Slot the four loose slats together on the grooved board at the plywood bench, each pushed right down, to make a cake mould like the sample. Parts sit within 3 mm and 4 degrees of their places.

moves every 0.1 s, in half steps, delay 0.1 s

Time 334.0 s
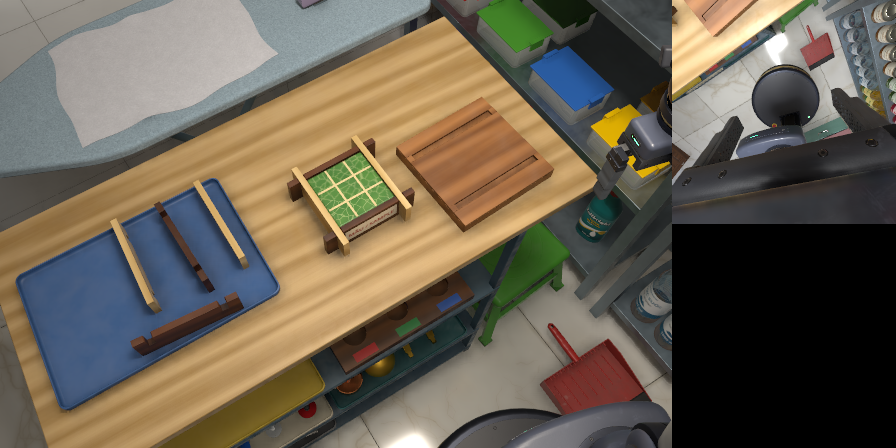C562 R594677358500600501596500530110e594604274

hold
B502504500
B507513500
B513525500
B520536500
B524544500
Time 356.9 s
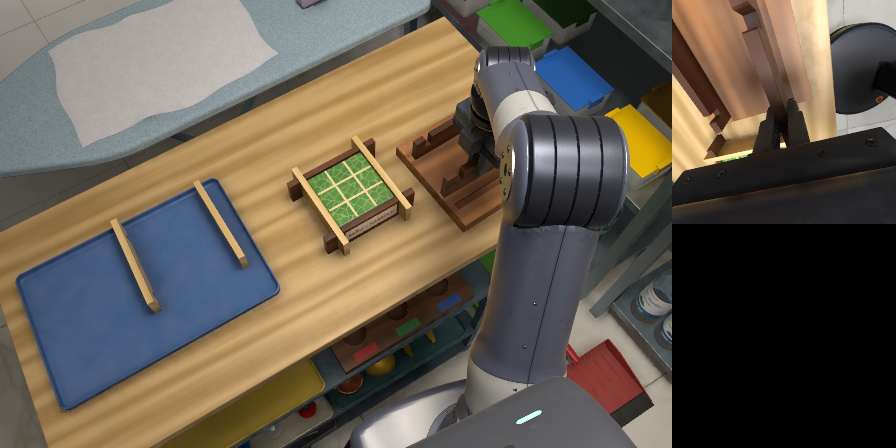C562 R554721395500600500555500416012e548617325

R522554510
R504556500
R499548497
R498526499
hold
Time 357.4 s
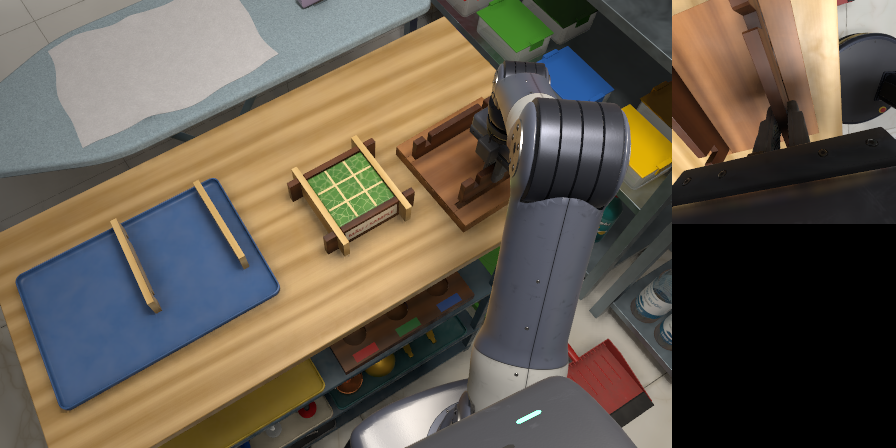C562 R559735397500600500555500416012e550622333

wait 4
R499498497
hold
hold
hold
R501502498509500504500
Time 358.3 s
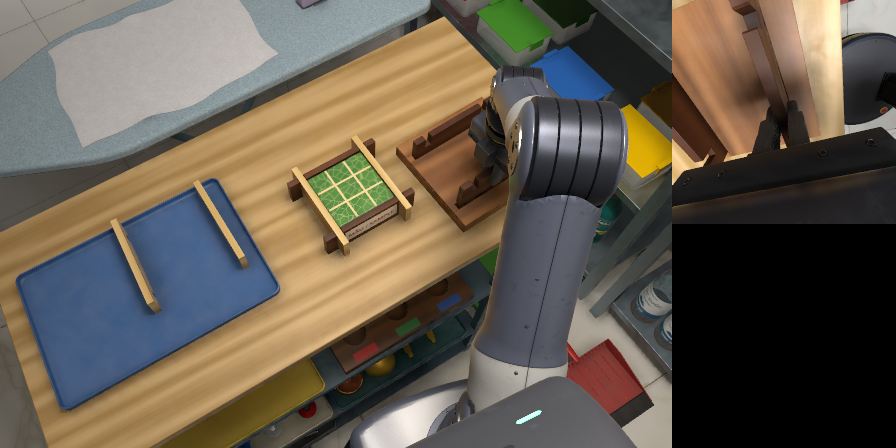C562 R559735397500600500555500416012e550622332

R502506501519500507500
R504508502523500508500
R503508499521500507500
R503508499
R500506500504500502500
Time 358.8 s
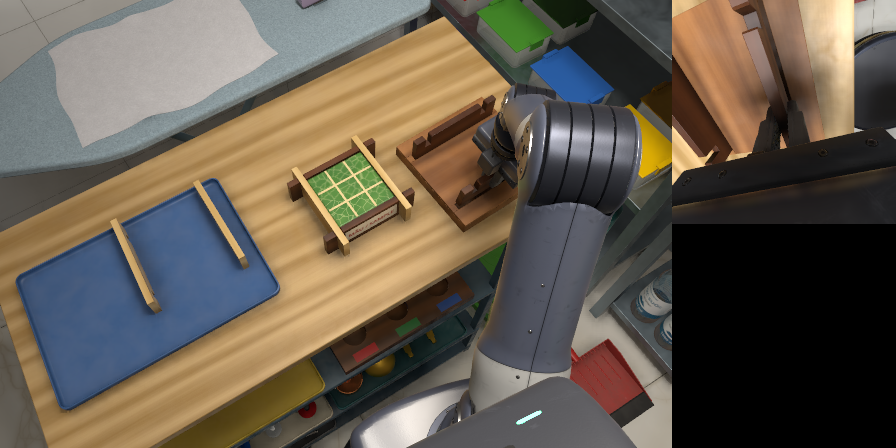C562 R559737397494599516555516418012e552620329

R495506496
R493506490499502502500
R497506492498500504500
R498506495497500503500
R501506494492500498500
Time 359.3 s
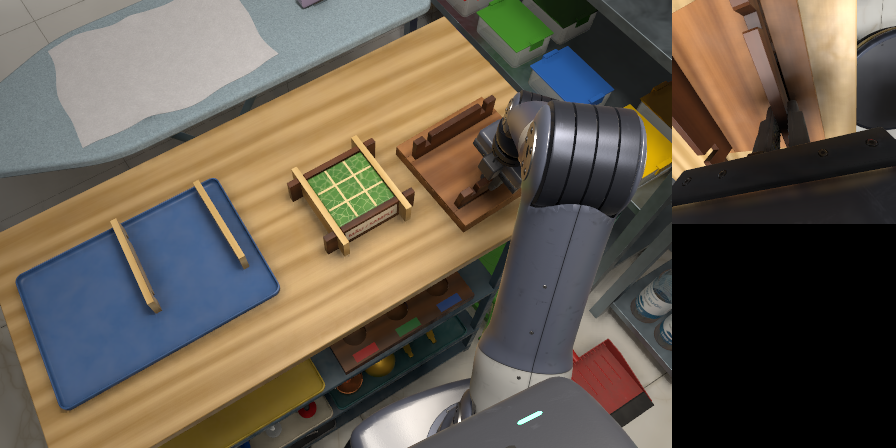C562 R559738397491598516554518418012e552620329

R501508494486500496500
R500510496482500492500
R499510497479500488500
R497510501483500490500
R499504502490500493500
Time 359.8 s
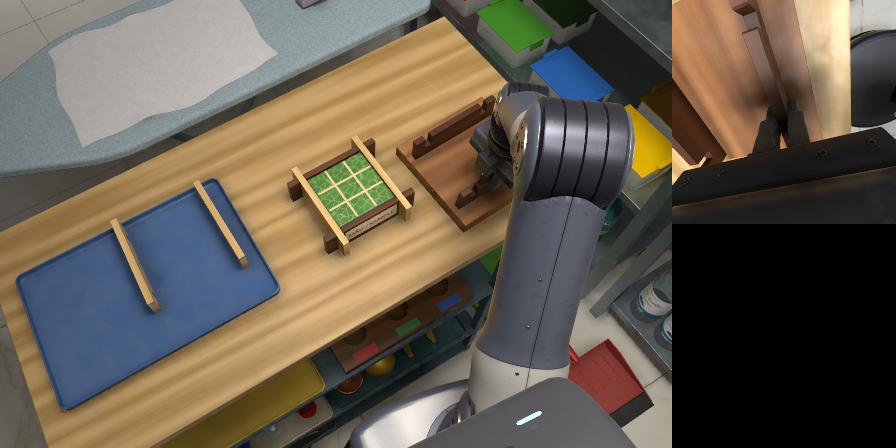C562 R559739397499600503555503416012e550623334

hold
R500504500
hold
hold
R500498500
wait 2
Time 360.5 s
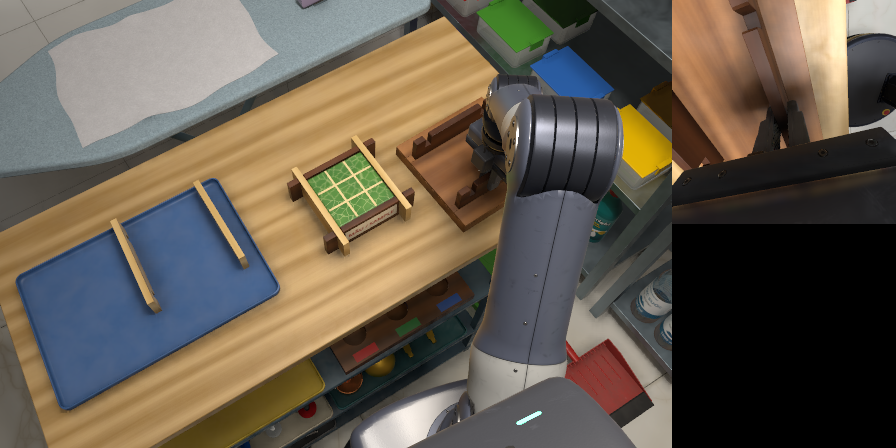C562 R558739397501600501555500416012e550624335

hold
R501500498500500500516
hold
hold
hold
R501498498
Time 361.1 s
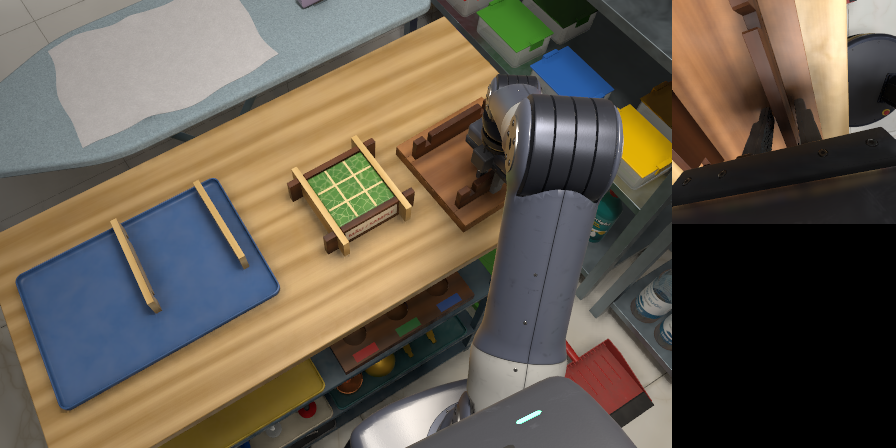C562 R558739397501600500555500416028e550624335

R501482498
R500458500
R488434497499498502500
R473420492499494502500
R444438483500484500500
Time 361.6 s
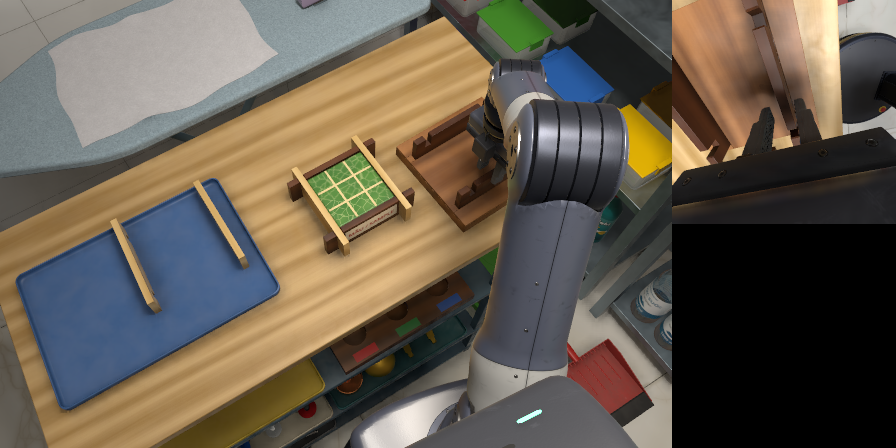C562 R556726397500600500556500417028e548619328

R415472474500476500500
R399496471498472499500
R396500472500470500500
R396502472499470502500
R397502470499472502500
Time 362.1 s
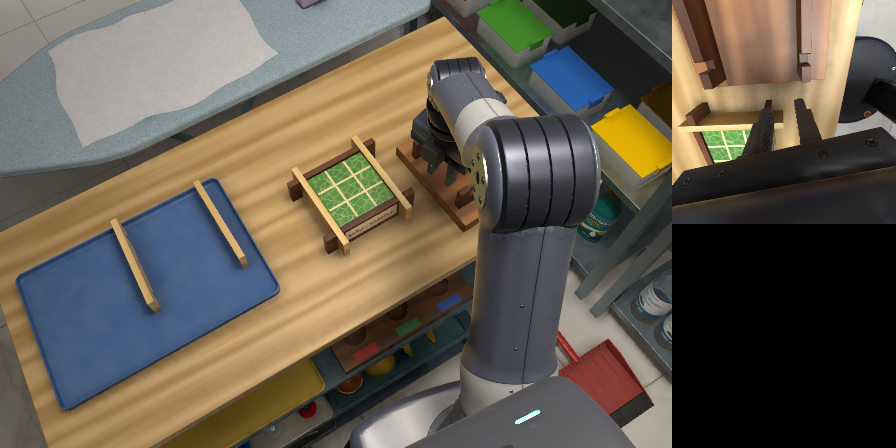C562 R529723390501600500576500435028e537615321

R397502470499472502500
R399500471500472500500
R397500470500470500500
R395502469499470502500
R396502472499470502500
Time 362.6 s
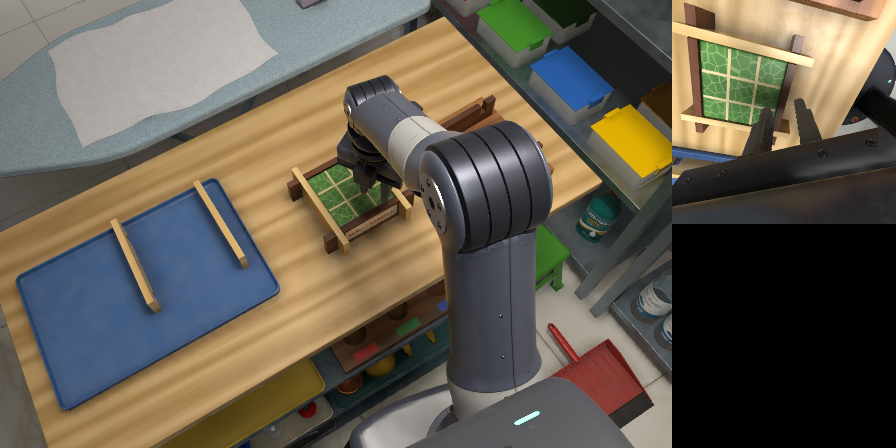C562 R500724382501600500591499458028e525615318

R396502472499472502500
R396500472499472502500
R399500471499472502500
R398502473499472502500
R398502473501472503500
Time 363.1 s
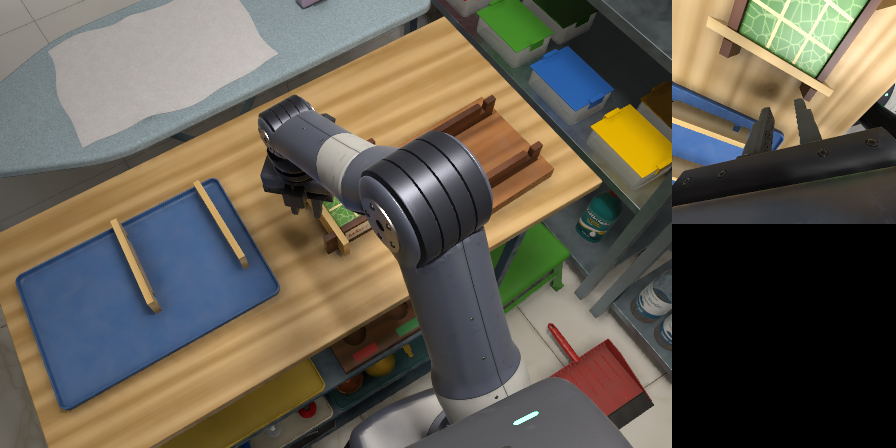C562 R468725373501600500599499487028e512618318

R398502473501470503500
R399500471499470502500
R396500472500472500500
R396500472500472500500
R398502473499472502500
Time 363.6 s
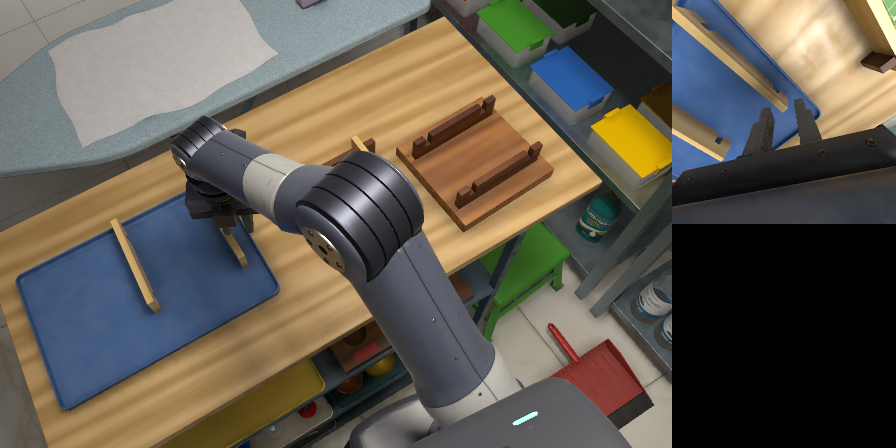C562 R439725366501600500599499515028e497626317

R398502473499472502500
R399500471499470502500
R399500471499470502500
R400502473499472502500
R400504473501472503500
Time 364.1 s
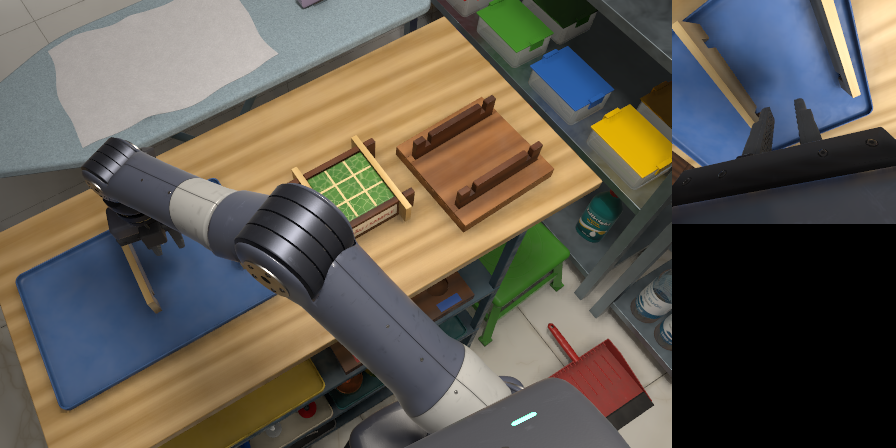C562 R413726359501600500592500539028e481639316

R421510476501476503500
R452520484500486500500
R478518494
hold
R501498498501500503500
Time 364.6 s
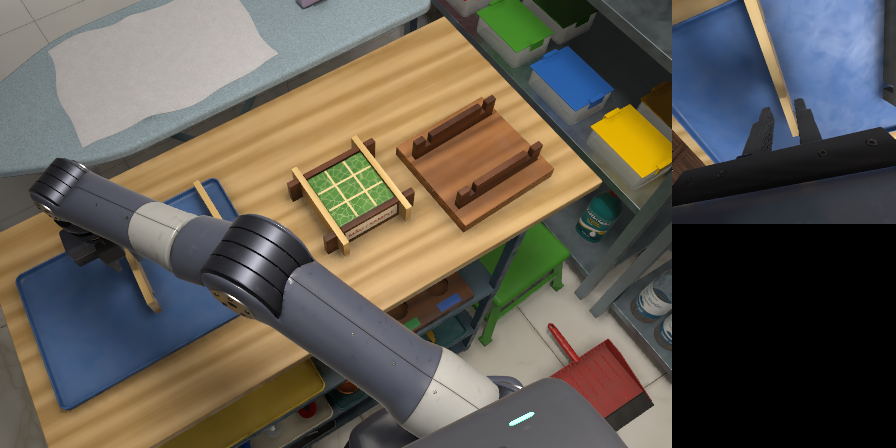C562 R400729356501600500587500549028e472650316

hold
hold
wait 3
R504496500
hold
R504498502
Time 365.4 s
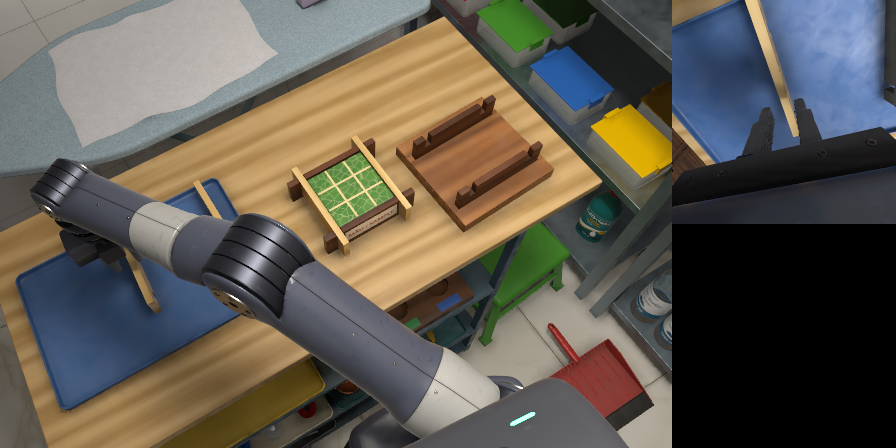C562 R400729356500600500587500549028e473649316

hold
R503498499
R503504497
R503522497
R501540498498498499500
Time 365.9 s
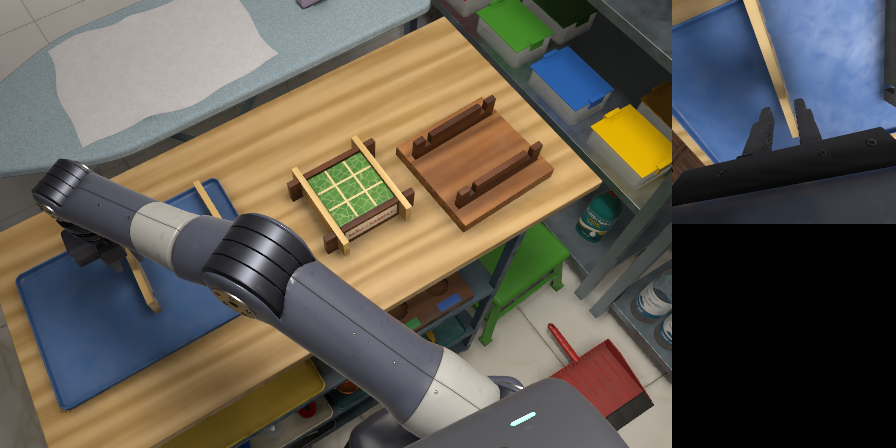C562 R401732356500600500587500549028e472650316

R501552498
R503554499
R503546499
R503536499
R503518499
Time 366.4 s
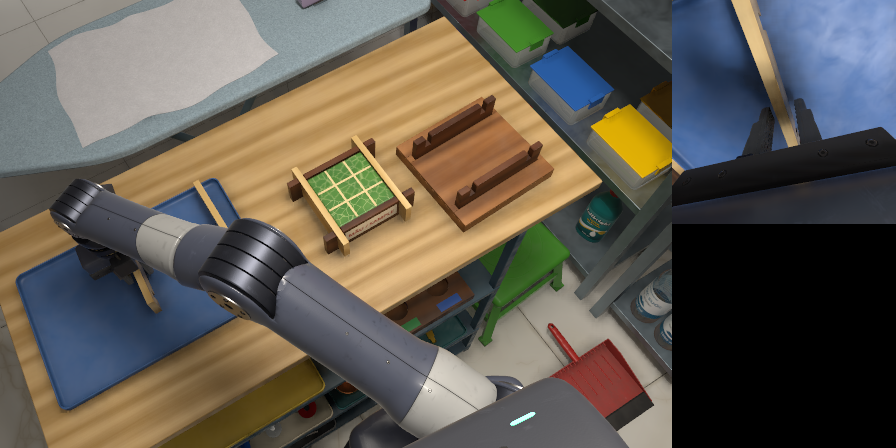C562 R400745356500600499586500550028e470656318

hold
hold
R503498499502500501472
hold
hold
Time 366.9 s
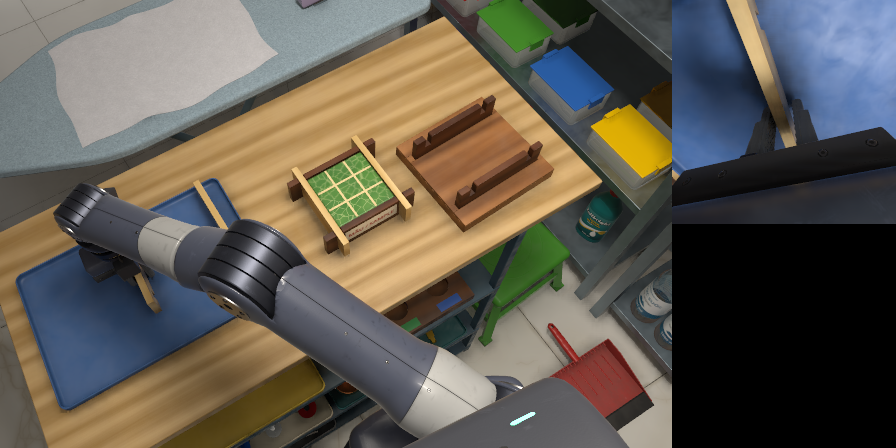C562 R401746356500600500586500550012e470656317

hold
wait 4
R501472498
R501444498
R501416498
R506404501
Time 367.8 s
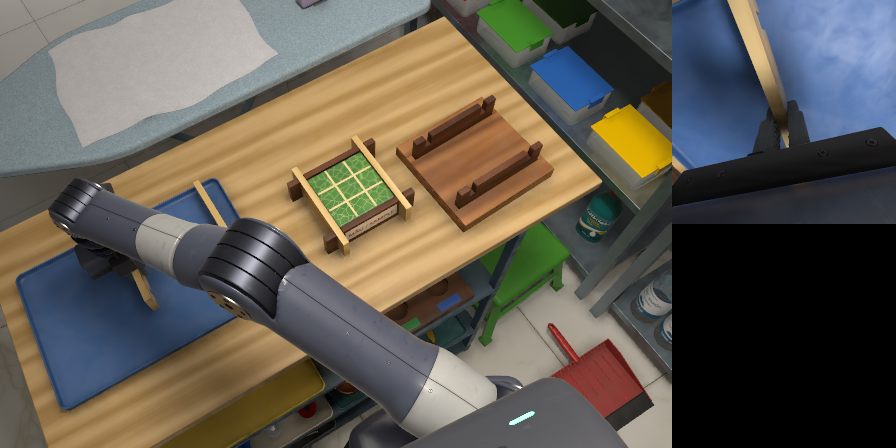C562 R400735355500600500586500550012e472651316

R532416508
R560438519
R583466525
R596488527
R603498530498498499500
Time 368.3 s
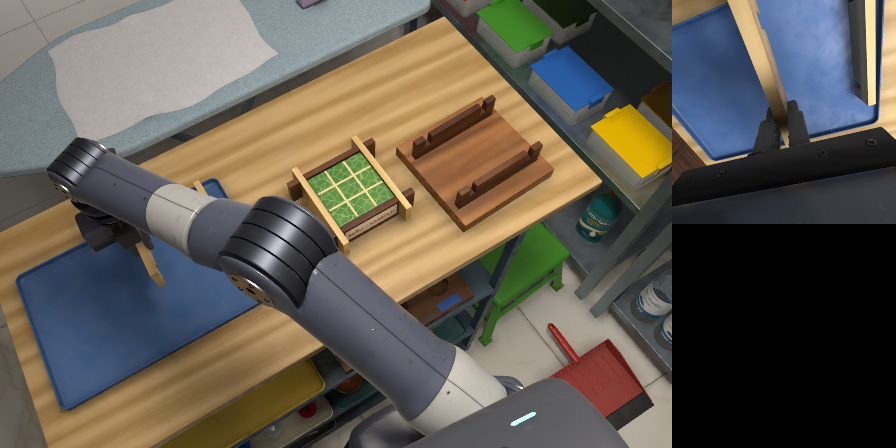C562 R417722361500600500586500550012e484636316

R603498530
R603498530
R601498529
R603498530500498500500
R601498529
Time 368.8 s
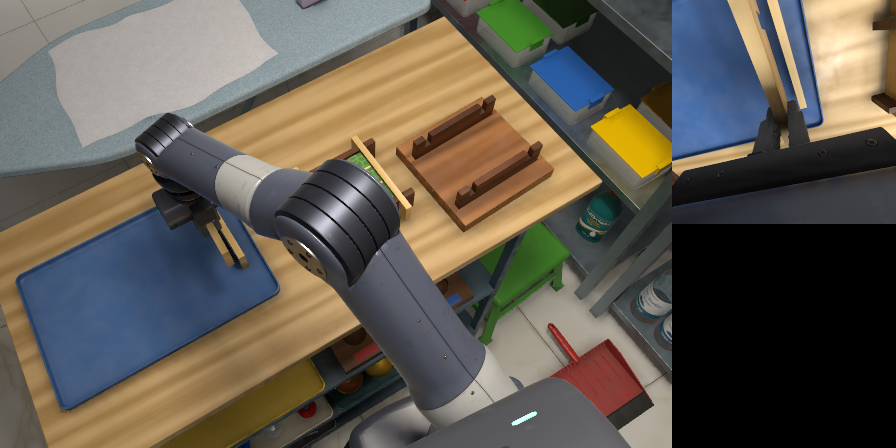C562 R445722369500600499586501552012e500625318

R601498529
R603498530
R601498529502498501500
R602498532
R600498531
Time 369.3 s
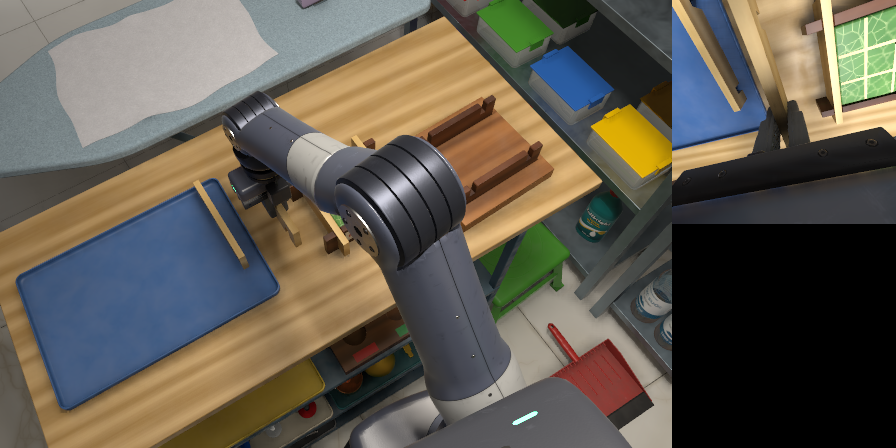C562 R473722378499600500585501553012e514618319

R601498529
R603498530501498498500
R600498531
R600498531
R598498530
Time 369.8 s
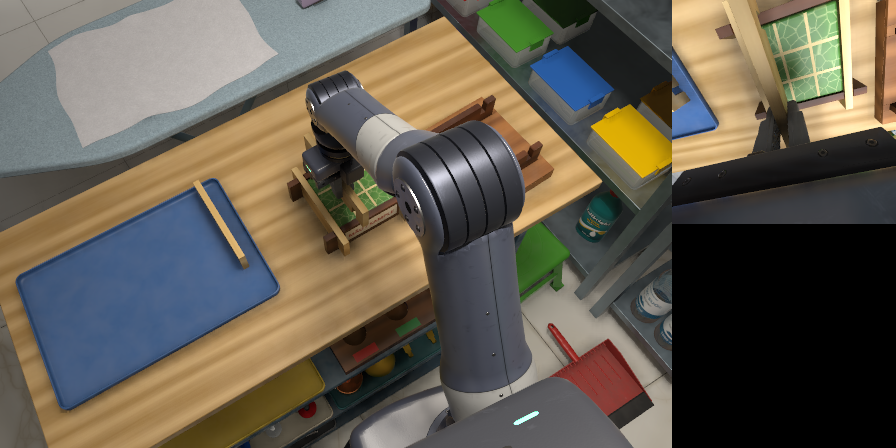C562 R500722386500600500585500553012e526616321

R601500529500498500500
R599500528
R598500530
R600498531
R598498530500498500500
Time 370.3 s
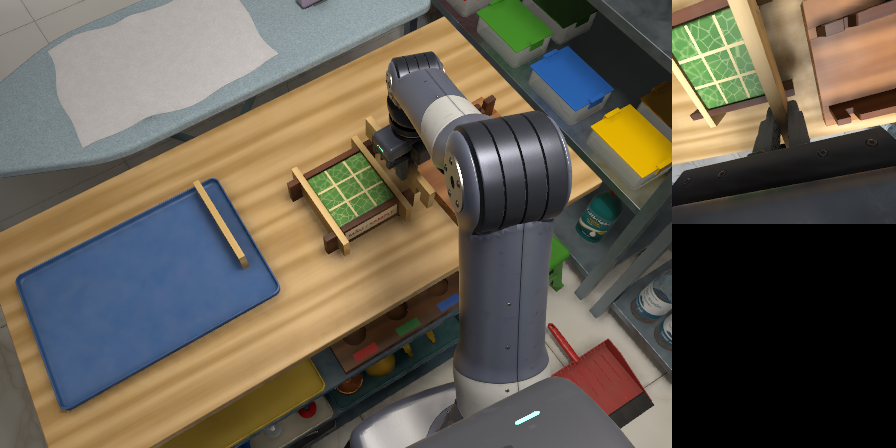C562 R525722394499600500584501554012e537617325

R592502529
R571510522
R545516512501500498500
R520512505
hold
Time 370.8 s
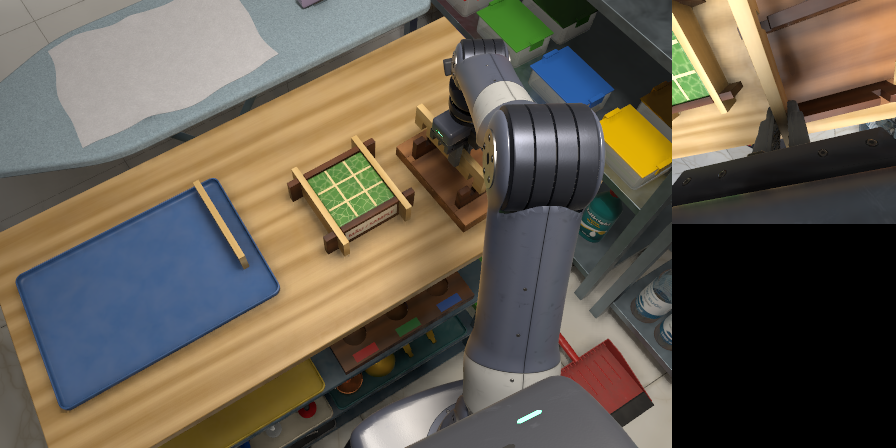C562 R545725400500600500584500555012e543620330

hold
hold
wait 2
R499498497
hold
hold
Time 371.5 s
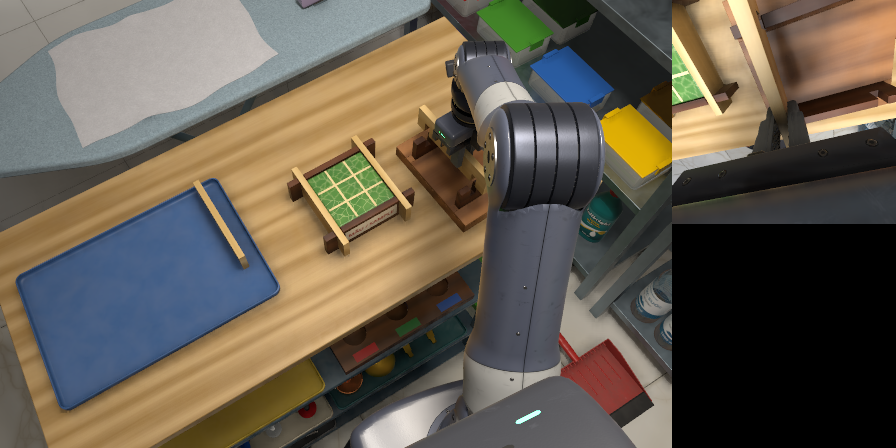C562 R544725400500600500584500555012e543620329

hold
R496508498
R494518499
R496524500502498501500
R500524500
R501524498
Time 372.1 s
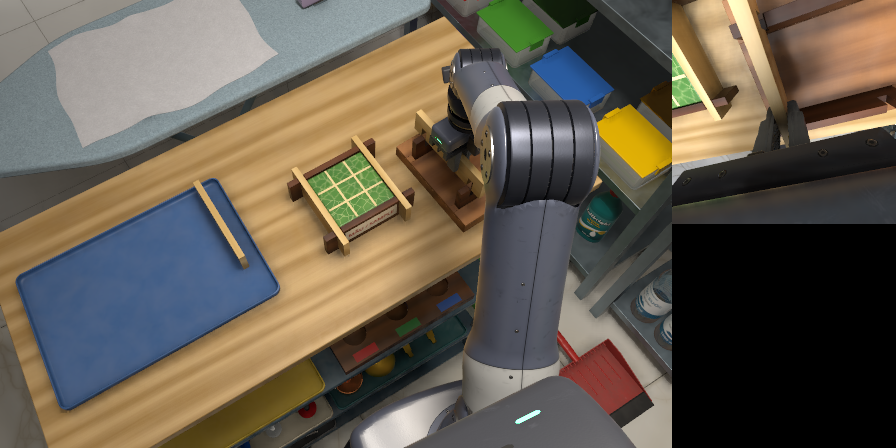C562 R543730400500600501583500556012e543621332

R501524498
R501520498
R501518498
R501522498
R501530498
